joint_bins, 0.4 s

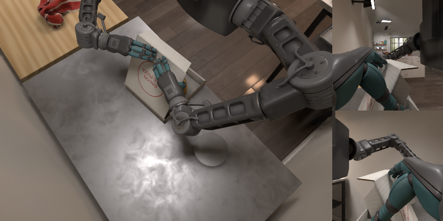R joints 51 42 -58 108 -38 68 139, 334 -7 1068, -67 46 -59, 3 80 60, 96, tips 18 -15 121, 21 106 124, 4 106 125, -13 107 122. L joints -48 132 20 115 25 71 81, 326 133 1068, -60 -55 -58, -14 78 -61, 96, tips 18 14 121, 21 -106 124, 4 -106 125, -13 -107 122. Torso joints 334. Base. Camera 649 450 1782, -26 -29 -92, -74 67 0

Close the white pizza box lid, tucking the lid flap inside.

126 129 129 131 126 128 127 240 127 128 128 128 128 128 128 128 128 128 128 128 129 127 127 131 127 125 126 242 126 128 128 128 128 128 128 128 128 128 128 128 128 128 128 128
